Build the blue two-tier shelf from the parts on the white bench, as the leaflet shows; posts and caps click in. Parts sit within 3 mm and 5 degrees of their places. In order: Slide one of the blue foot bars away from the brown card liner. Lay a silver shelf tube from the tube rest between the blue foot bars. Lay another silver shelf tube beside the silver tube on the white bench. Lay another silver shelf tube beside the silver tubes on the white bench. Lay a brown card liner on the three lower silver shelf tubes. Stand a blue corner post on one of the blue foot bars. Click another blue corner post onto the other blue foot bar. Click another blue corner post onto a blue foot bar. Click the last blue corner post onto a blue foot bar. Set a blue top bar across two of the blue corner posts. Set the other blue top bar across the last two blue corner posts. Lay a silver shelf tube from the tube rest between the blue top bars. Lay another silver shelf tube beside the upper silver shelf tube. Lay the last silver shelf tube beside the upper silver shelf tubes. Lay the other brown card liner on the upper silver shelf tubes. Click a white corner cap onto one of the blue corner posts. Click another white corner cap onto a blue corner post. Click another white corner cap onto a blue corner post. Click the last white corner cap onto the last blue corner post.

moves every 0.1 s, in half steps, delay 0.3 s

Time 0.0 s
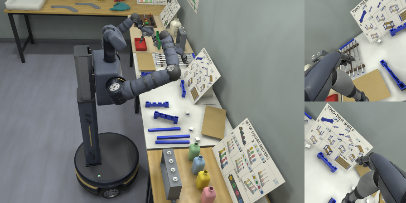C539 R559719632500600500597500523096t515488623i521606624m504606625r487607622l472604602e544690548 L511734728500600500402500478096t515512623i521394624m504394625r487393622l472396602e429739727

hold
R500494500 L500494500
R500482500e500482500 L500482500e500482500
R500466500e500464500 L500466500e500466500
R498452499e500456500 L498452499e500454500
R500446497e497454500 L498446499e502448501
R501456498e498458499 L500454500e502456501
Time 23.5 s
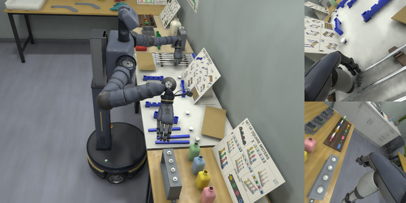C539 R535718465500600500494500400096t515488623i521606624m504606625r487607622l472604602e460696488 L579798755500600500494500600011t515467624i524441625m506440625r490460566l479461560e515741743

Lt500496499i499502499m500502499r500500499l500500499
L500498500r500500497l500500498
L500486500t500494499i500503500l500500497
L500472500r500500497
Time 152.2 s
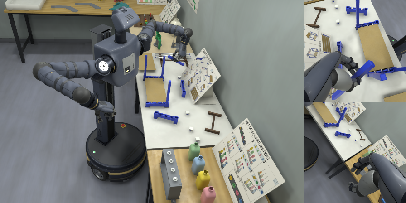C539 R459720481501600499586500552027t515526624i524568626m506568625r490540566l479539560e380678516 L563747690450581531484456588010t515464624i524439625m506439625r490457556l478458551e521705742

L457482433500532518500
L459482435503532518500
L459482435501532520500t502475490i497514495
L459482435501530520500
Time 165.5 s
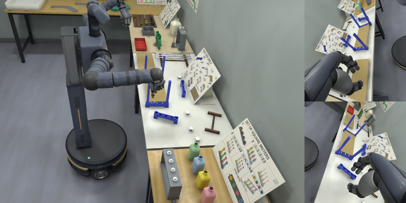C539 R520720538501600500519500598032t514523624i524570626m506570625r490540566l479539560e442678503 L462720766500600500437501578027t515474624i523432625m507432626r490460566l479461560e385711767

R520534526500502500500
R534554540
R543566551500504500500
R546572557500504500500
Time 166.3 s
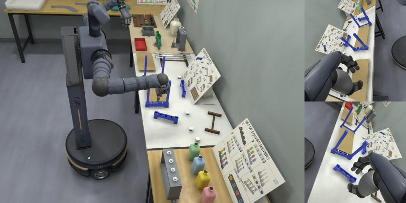C539 R531737551500600500521500598032t515523624i524570626m506570625r490540566l479539560e453686501 L462720766500600500437500578027t515474624i523432625m507432626r490460566l479461560e385711767

R542582553500506497500
R537586549500504500500
R535588542500504500500
R528590532498504499500
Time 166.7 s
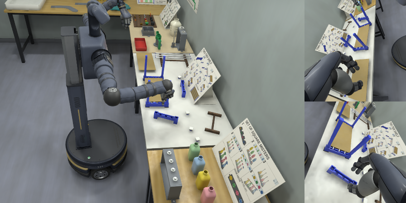C539 R540755564500600500526500597032t515523624i524570626m506570625r490540566l479539560e466701502 L462720766500600500437500578027t515474624i523432625m507432626r490460566l479461560e385711767

R519588524500504497500
R509570514
R503546505500502500500
R502522501
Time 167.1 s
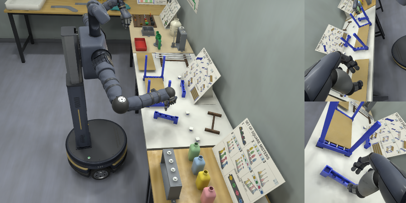C539 R547772571499600500528500596032t515523624i524570626m506570625r490540566l479539560e476718507 L462720766500600500437500578027t515474624i523432625m507432626r490460566l479461560e385711767

hold
hold
hold
R500516500
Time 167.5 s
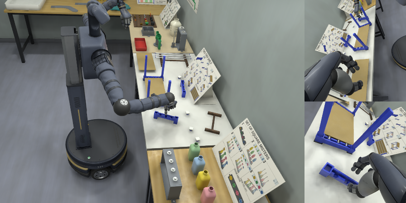C539 R548783573499600500530500595032t515523624i524570626m506570625r490540566l479539560e477724509 L462720766500600500437500578027t515474624i523432625m507432626r490460566l479461560e385711767

R500534500
R498546499
R501548498500500497500
R501540498
R500528500
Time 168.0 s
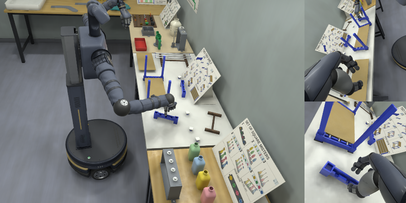C539 R548787573500600500530500595032t515523624i524570626m506570625r490540566l479539560e477725510 L462720766500600500437501578027t515474624i523432625m507432626r490460566l479461560e385711767

R500514500
hold
hold
Rt500504500i500495500m500495500
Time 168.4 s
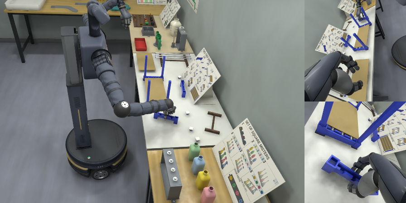C539 R548795573501600500530500595032t515523624i524570626m506570625r490540566l479539560e477729511 L462720766500600500437500578027t515474624i523432625m507432626r490460566l479461560e385711767

Rt500505500i500494500
Ri500494500m500495500
Rt500504500i500494500m500494500
Rt500504500i500494500m500495500
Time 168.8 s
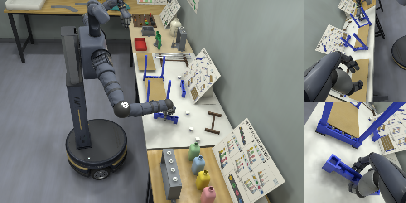C539 R548796573501600500530500595031t515524624i524569626m506569626r490540566l479539560e477729511 L462720766500600500437500578027t515474624i523432625m507432626r490460566l479461560e385711767

Ri500494500m500494500
Rt500501500i500498499m500499499
Rt501508498i499496498m500497498r500500499l500500499
Rt502515496i499494498m500495497r500500497l501500497
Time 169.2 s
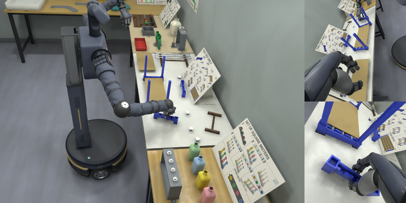C539 R548796573501600500530500595018t515529624i524561626m506562626r490540566l479539560e477729511 L462720766500600500437500578027t515474624i523432625m507432626r490460566l479461560e385711767

Rt502518494i499492497m500492496
R499498502m500492497r500500497l501501497
R499484502i498490497m500491497r500500497l501500497
R500466500l500500498
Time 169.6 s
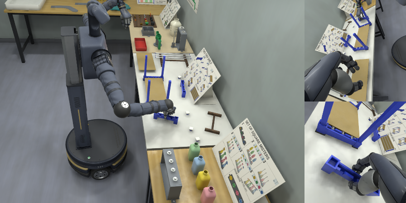C539 R548796573501600500530500595016t515530624i524560626m506561625r490540564l479539558e477729511 L462720766500600500437500578027t515474624i523432625m507432626r490460566l479461560e385711767

R500450500r500500497l500500498
R500442500
R500450500t502517495r500500497l500501498
R500468500
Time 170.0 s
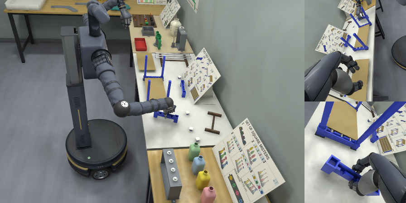C539 R548791573501600500530500595015t515530624i524560626m507560625r490540561l479539555e477727510 L462720766500600500437500578027t515474624i523432625m507432626r490460566l479461560e385711767

R501484498
R500494500i499491497r499501498l500501499
hold
hold
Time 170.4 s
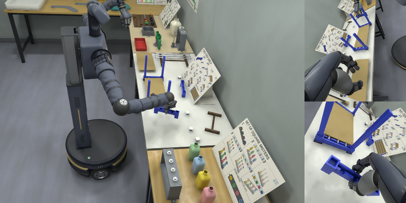C539 R548782573501600500530500595015t515530624i524560626m507560625r491540558l479540553e477723509 L462720766500600500437500578027t515474624i523432625m507432626r490460566l479461560e385711767

R502478501500498500500i498492497m499492496r500502499l500501499
R500454506500496500500
R499430513499494502500
R499412523500492503500
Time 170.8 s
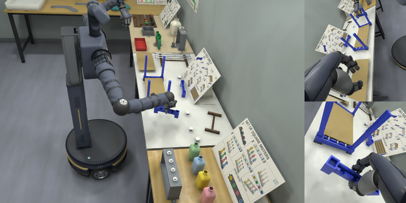C539 R548781573501600500530500595015t515530624i525559626m507560626r490541557l478541552e477723509 L462720766500600500437500578027t515474624i523432625m507432626r490460566l479461560e385711767

R501406535502490501500
R500408545502490501500
R498412557500490500500
R498420565499488502500
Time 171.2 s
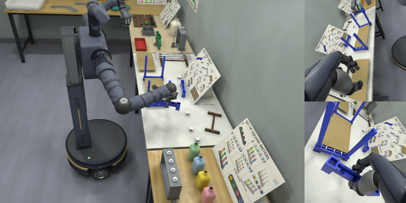C539 R548764577500600500525500597015t515530624i524560625m507560625r490543556l478542551e479721509 L462720766500600500437500578027t515474624i523432625m507432626r490460566l479461560e385711767

R496426574500488503500e564508548
R495432578502490501500e564500551
R494438583502490501500e563498555
R491444588502490501500
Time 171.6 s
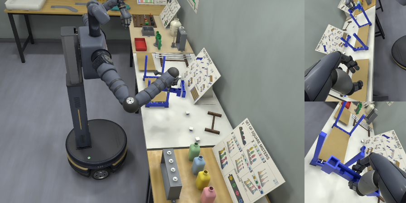C539 R548748588500600500517500598015t515530624i524560625m507560625r490543556l478542551e489724516 L462720766500600500437500578027t515474624i523432625m507432626r490460566l479461560e385711767

R492448591501490498500
R490454593501492498500
R488460596503492500500
R486466597503492500500
